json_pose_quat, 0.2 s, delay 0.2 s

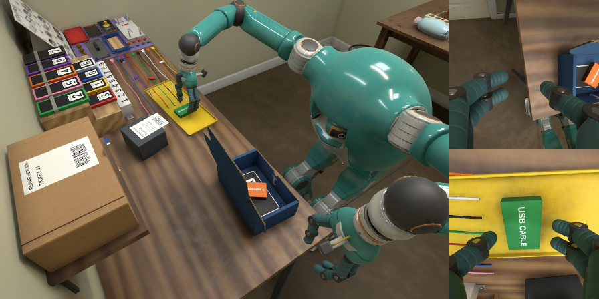R 540 -372 45, 20 4 -98, -19 98 0, 63, tips 0 -41 145, 12 40 147, -12 39 146. L 537 363 196, 23 -23 -95, -10 -97 21, 37, tips 0 27 145, 12 -26 147, -12 -26 147. Base. Camera 786 471 739, -29 -60 -75, -89 46 -2
{"right": {"position": [0.540, -0.372, 0.045], "rotation": [0.102, -0.097, 0.990, 0.011], "gripper": 0.063, "thumb": [0.000, -0.041, 0.145], "index": [0.012, 0.040, 0.147], "middle": [-0.012, 0.039, 0.146]}, "left": {"position": [0.537, 0.363, 0.196], "rotation": [0.111, 0.986, -0.038, 0.119], "gripper": 0.037, "thumb": [0.000, 0.027, 0.145], "index": [0.012, -0.026, 0.147], "middle": [-0.012, -0.026, 0.147]}, "base": [0.000, 0.000, 0.000]}

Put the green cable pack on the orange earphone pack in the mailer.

{"right": {"position": [0.540, -0.371, 0.021], "rotation": [0.103, -0.097, 0.990, 0.012], "index": [0.012, 0.039, 0.146], "middle": [-0.012, 0.039, 0.147]}, "left": {"thumb": [0.000, 0.028, 0.146], "index": [0.012, -0.027, 0.147], "middle": [-0.012, -0.027, 0.147]}}
